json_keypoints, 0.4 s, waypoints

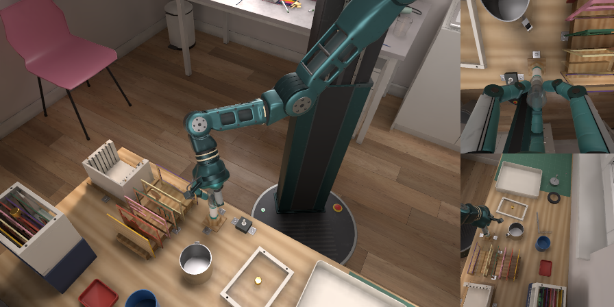R 274 -422 144, 0 0 -100, -91 -40 1, 23, tips 0 -21 151, 17 10 152, -16 9 151. Base. Camera 815 -384 959, -65 2 -76, 3 100 0
{"arm": {"points": [275.0, -422.1, 264.4, 294.0, -413.8, 144.3, 254.8, -431.1, 144.5], "thumb": [0.0, -21.0, 151.3], "index": [17.0, 9.8, 151.7], "middle": [-16.0, 9.2, 151.4]}, "base": [0.0, 0.0, 0.000]}

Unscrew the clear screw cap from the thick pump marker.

{"arm": {"points": [276.8, -422.3, 264.4, 284.8, -411.0, 144.4, 268.0, -434.1, 144.5], "thumb": [0.0, 3.0, 137.9], "index": [-14.9, -8.6, 127.8], "middle": [14.9, -8.7, 128.5]}, "base": [0.6, 0.0, 0.000]}
